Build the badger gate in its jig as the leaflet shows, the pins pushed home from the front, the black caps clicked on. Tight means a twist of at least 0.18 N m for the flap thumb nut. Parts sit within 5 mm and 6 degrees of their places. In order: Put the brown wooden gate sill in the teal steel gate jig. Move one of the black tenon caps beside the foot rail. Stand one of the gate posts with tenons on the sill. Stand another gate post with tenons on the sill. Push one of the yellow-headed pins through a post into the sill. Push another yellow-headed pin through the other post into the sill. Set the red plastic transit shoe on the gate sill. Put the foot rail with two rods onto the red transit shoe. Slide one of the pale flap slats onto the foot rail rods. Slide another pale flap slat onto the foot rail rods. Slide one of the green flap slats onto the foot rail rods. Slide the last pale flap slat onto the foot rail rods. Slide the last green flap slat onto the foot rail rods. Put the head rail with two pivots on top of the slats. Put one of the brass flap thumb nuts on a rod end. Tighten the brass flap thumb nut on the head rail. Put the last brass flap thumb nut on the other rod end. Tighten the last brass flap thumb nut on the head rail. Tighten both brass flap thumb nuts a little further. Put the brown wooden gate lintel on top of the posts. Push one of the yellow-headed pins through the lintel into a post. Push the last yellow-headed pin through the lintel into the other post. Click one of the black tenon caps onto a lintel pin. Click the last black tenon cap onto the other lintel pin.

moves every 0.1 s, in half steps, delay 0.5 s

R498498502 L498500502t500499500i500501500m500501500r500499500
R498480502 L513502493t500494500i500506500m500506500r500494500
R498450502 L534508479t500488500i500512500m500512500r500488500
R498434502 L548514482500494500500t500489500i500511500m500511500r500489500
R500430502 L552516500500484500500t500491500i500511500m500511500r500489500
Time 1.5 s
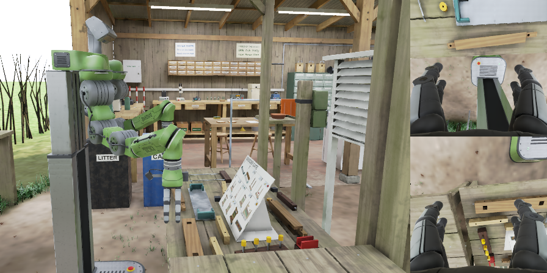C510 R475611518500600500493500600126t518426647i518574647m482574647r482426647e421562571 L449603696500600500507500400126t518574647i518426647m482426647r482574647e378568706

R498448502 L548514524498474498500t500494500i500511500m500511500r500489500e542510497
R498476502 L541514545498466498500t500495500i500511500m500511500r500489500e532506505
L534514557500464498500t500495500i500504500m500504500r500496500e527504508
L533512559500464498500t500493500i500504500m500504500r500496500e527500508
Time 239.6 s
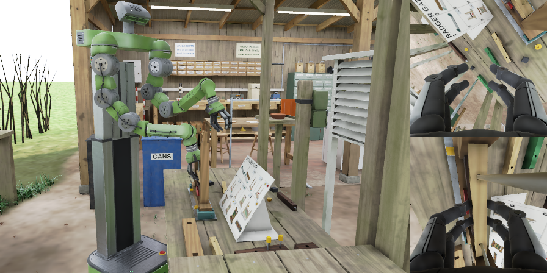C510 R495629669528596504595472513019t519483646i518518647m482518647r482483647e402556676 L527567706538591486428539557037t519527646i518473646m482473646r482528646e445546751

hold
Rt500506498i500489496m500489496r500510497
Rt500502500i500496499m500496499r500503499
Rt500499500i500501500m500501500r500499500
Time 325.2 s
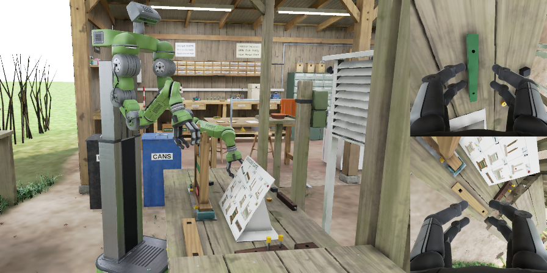C510 R485570603532591476578460453036t519474646i518527647m482527647r482473647e416552664 L551641730526597501597474503047t518532647i518468647m482468646r482532647e467558758

hold
L498504501
L498518501
L500532500
L500544500
L498550501
L498548501
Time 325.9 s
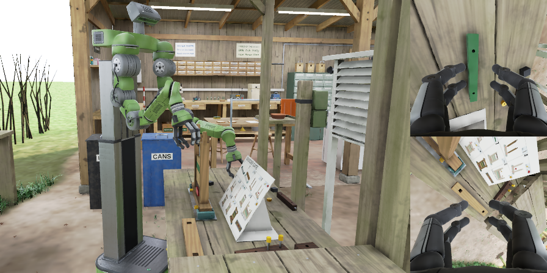C510 R485570603532591476578460453036t519474646i518527647m482527647r482473647e416552664 L551641730526597501597474503047t518532647i518468647m482468646r482532647e467558758

L498538501
L498524501
L497512502
hold
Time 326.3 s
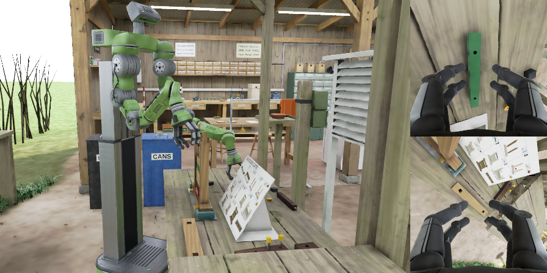C510 R485570603532591476578460453036t519474646i518527647m482527647r482473647e416552664 L551648730526597501597474503047t518532647i518468647m482468646r482532647e470557757

hold
hold
hold
Lt500495500i500506500m500505500r500495500
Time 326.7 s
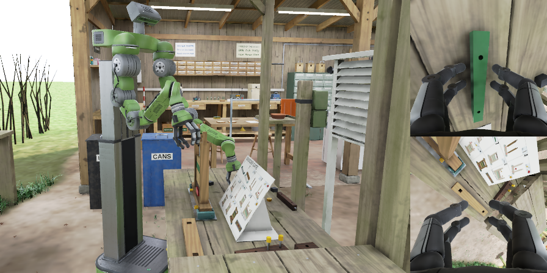C510 R485570603532591476578460453036t519474646i518527647m482527647r482473647e416552664 L551657730526597501597474502047t518532647i518468647m482468646r482532647e474556755

hold
Lt500495500r500495500
Lt500495500i500506500m500505500r500495500
Lt500495500i500506500r500495500
Lt500495500i500506500m500504500r500495500
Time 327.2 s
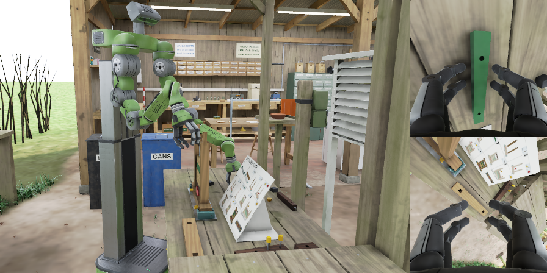C510 R485570603532591476578460453036t519474646i518527647m482527647r482473647e416552664 L551658730526597501597474503047t518532647i518468647m482468646r482532647e474556755

Lt500495500i500506500m500504500r500495500
Lt500495500i500506500m500504500r500495500
Lt500495500i500503500m500504500r500495500
Lt500501500i500501499m500504500r500495500
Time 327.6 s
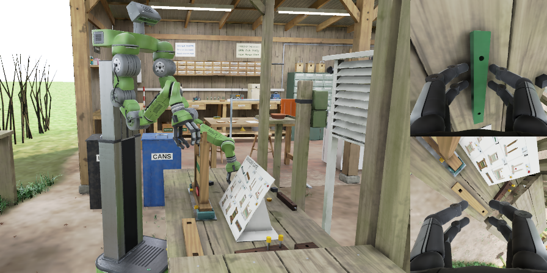C510 R485570603532591476578460453036t519474646i518527647m482527647r482473647e416552664 L551658730526597501597474503035t518525646i518475647m482473646r482526647e474556755

Lm500504500r500500499
Lt500494498i500509497m500506498r500493497
Lt500482493i500524490m500521491r500477490
Lt500473487i500536481m500533482r500464481
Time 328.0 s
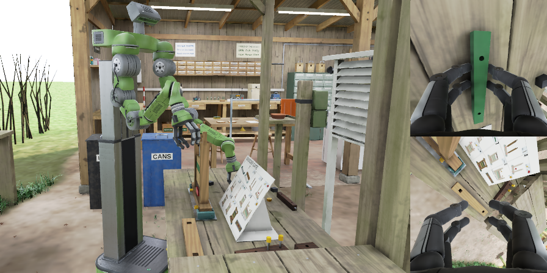C510 R485570603532591476578460453036t519474646i518527647m482527647r482473647e416552664 L551658730526597501597474503023t518519647i518481647m482478646r482520647e474556755

R493498488 L498494501t500472486i500540477m500537479r500462478
R484498465 L498484501r500463479
R474498439 L500468500m500538479
R463498417 L497450499r500464480
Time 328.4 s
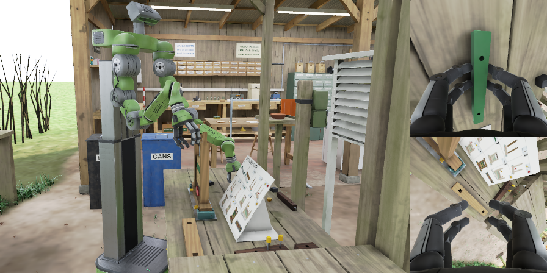C510 R485570603532591476578460453036t519474646i518527647m482527647r482473647e416552664 L551658730526597501597474503021t518519647i518482646m482481646r482518646e474556755

R463498417 L495436491498508501500i500540476m500538478
R471498429 L489434477500520500500
R480498454 L484438465500528500500
R489498481 L480440458501534502500
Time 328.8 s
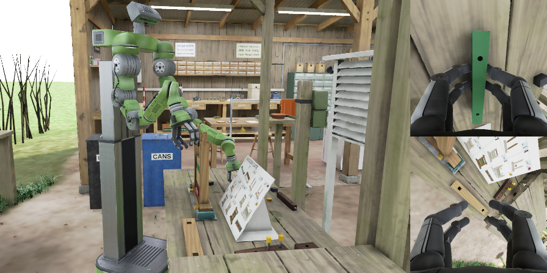C510 R483570598532591476578460453036t519474646i518527647m482527647r482473647e416552662 L551656730526597501597474503018t518516646i518482646m482482646r482516645e473557755

L479442456501536502500
L481442455498536501500
L482442457498536501500
L482442457501538502500
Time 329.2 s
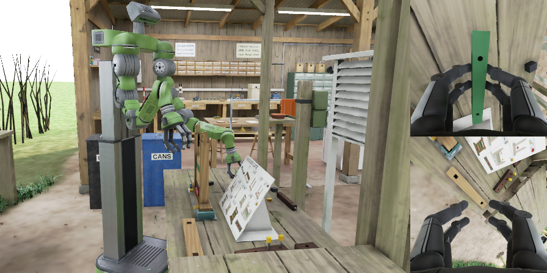C510 R476570581533592476578460453036t519474646i518527647m482527647r482473647e417550653 L550642726526597499596474493018t518516646i518482646m482482646r482516645e467558757

L479442456501538502500
L481442455498536501500
L482442457499536503500
L480442458501536502500
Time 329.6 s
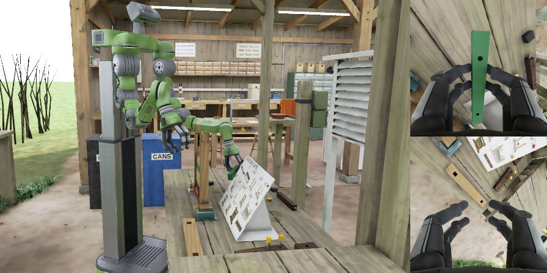C510 R475570580532591476578460453036t519474646i518527647m482527647r482473647e417549652 L545630716524597492591475467018t518516646i518482646m482482646r482516645e463557757

L480442458500536500500
L480444458498536501500
L480442458499538503500
L479444459499538503500
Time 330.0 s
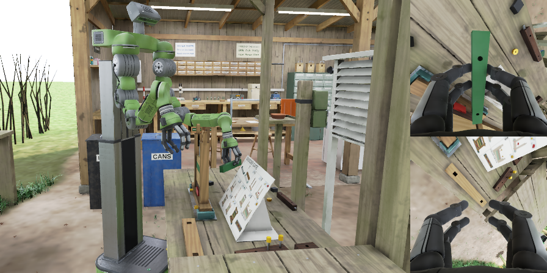C510 R475570580532591476578460453036t519474646i518527647m482527647r482473647e417549652 L541617706520597486579476443018t518516646i518482646m482482646r482516645e462555755

Re502502499 L476446458499536503500e512470481
L474450459500536500500
L471454459500536500500
L465458460500536500500
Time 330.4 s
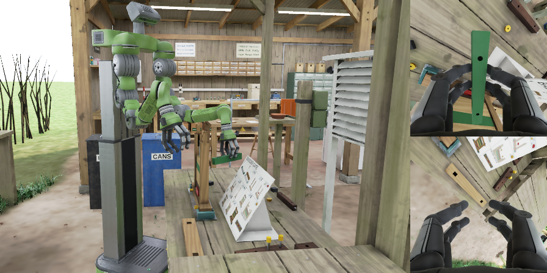C510 R475570580532591476578460453036t519474646i518527647m482527647r482473647e417549652 L537605696515597482560476423018t518516646i518482646m482482646r482516645e463551752

L464462461500536500500
L462466462500536500500
L461468465500536500500
L460470468500538500500
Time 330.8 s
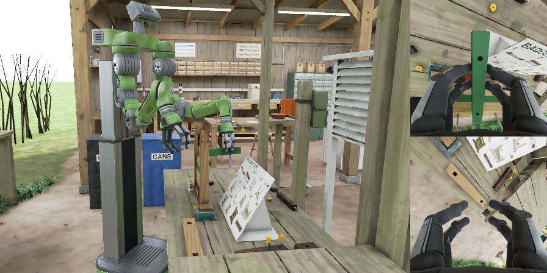C510 R475570580532591476578460453036t519474646i518527647m482527647r482473647e417550652 L531594687509597479536477410018t518516646i518482646m482482646r482516645e466546748

L460472470500538500500
L460470475500536500500i500541475r500465481
L460472479500536500500
L462474483500536500500
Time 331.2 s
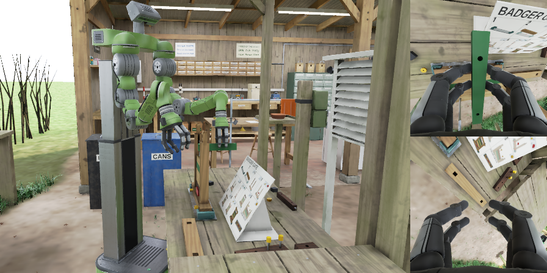C510 R475570580532591476578460453036t519474646i518527647m482527647r482473647e417550652 L523586677503597477510477403018t518516646i518482646m482482646r482516645e466542744

L462476487502536499500
L464476491502536499500
L464476493500536500500
L465478495500536500500
